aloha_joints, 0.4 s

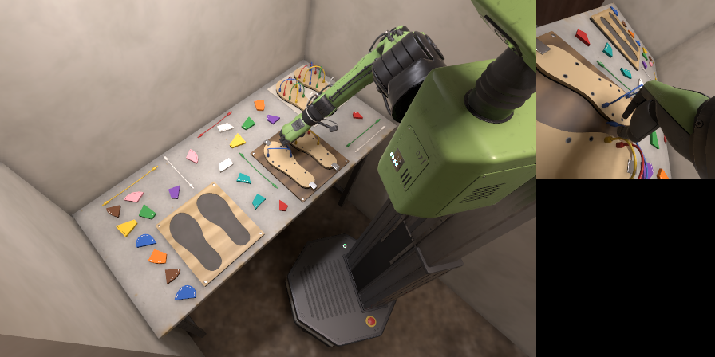R joints -49 47 85 3 22, 187 -461 59, 10 -27 -96, 95 33 0, 8, tips 15 31 124, 15 63 125, 6 43 74, -10 40 66. Torso joints 917. Base. Camera 440 253 1105, -12 -48 -87, -98 22 1
[-0.847, 0.817, 1.491, 0.049, 0.379, 0.08, 0.015, 0.031, 0.124, 0.015, 0.063, 0.125, 0.006, 0.043, 0.074, -0.010, 0.040, 0.066, 0.917, 0.000, 0.000, 0.000]

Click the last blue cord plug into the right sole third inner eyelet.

[-0.772, 0.748, 1.390, 0.103, 0.305, 0.02, 0.016, 0.032, 0.124, 0.015, 0.061, 0.125, 0.006, 0.043, 0.074, -0.009, 0.040, 0.066, 0.917, 0.000, 0.000, 0.000]
